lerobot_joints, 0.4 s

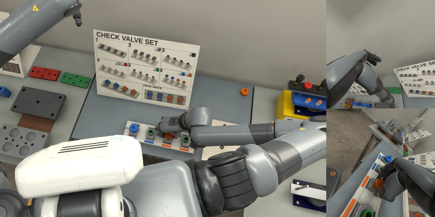R joints 19 81 -73 132 37 -23 7, 345 -163 55, -1 0 -100, 42 91 0, 26, tips 18 24 123, 25 66 124, 6 67 124, -14 43 56. L joints 84 46 -50 100 62 -97 64, 626 48 505, 0 0 -100, -100 0 0, 96, tips 17 13 122, 29 -106 123, 6 -107 125, -18 -107 121. Torso joints 796. Camera 24 -73 1032, 41 -9 -91, -21 -98 0
{"right_j1.pos": 18.9, "right_j2.pos": 80.9, "right_j3.pos": -72.7, "right_j4.pos": 132.1, "right_j5.pos": 37.4, "right_j6.pos": -22.5, "right_j7.pos": 7.0, "right_grip.pos": 27, "right_thumb_x.pos": 17.6, "right_thumb_y.pos": 24.3, "right_thumb_z.pos": 123.3, "right_index_x.pos": 25.3, "right_index_y.pos": 66.5, "right_index_z.pos": 124.2, "right_middle_x.pos": 5.6, "right_middle_y.pos": 67.1, "right_middle_z.pos": 124.0, "right_ring_x.pos": -13.6, "right_ring_y.pos": 43.0, "right_ring_z.pos": 56.3, "left_j1.pos": 84.0, "left_j2.pos": 45.8, "left_j3.pos": -50.4, "left_j4.pos": 100.4, "left_j5.pos": 61.8, "left_j6.pos": -96.9, "left_j7.pos": 64.5, "left_grip.pos": 100, "left_thumb_x.pos": 16.9, "left_thumb_y.pos": 12.6, "left_thumb_z.pos": 122.0, "left_index_x.pos": 29.1, "left_index_y.pos": -106.0, "left_index_z.pos": 123.5, "left_middle_x.pos": 5.6, "left_middle_y.pos": -106.9, "left_middle_z.pos": 124.6, "left_ring_x.pos": -18.0, "left_ring_y.pos": -107.0, "left_ring_z.pos": 121.0, "t1.pos": 796.1}

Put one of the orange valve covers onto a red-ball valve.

{"right_j1.pos": 19.2, "right_j2.pos": 81.1, "right_j3.pos": -72.8, "right_j4.pos": 132.2, "right_j5.pos": 37.8, "right_j6.pos": -22.7, "right_j7.pos": 6.8, "right_grip.pos": 11, "right_thumb_x.pos": 20.5, "right_thumb_y.pos": 52.4, "right_thumb_z.pos": 114.3, "right_index_x.pos": 24.3, "right_index_y.pos": 53.2, "right_index_z.pos": 120.7, "right_middle_x.pos": 5.6, "right_middle_y.pos": 52.5, "right_middle_z.pos": 118.7, "right_ring_x.pos": -13.4, "right_ring_y.pos": 42.5, "right_ring_z.pos": 56.6, "left_j1.pos": 83.9, "left_j2.pos": 45.8, "left_j3.pos": -50.4, "left_j4.pos": 100.5, "left_j5.pos": 61.8, "left_j6.pos": -96.9, "left_j7.pos": 64.5, "left_grip.pos": 100, "left_thumb_x.pos": 16.9, "left_thumb_y.pos": 12.6, "left_thumb_z.pos": 122.0, "left_index_x.pos": 29.1, "left_index_y.pos": -106.0, "left_index_z.pos": 123.5, "left_middle_x.pos": 5.6, "left_middle_y.pos": -106.9, "left_middle_z.pos": 124.6, "left_ring_x.pos": -18.0, "left_ring_y.pos": -107.0, "left_ring_z.pos": 121.0, "t1.pos": 796.5}
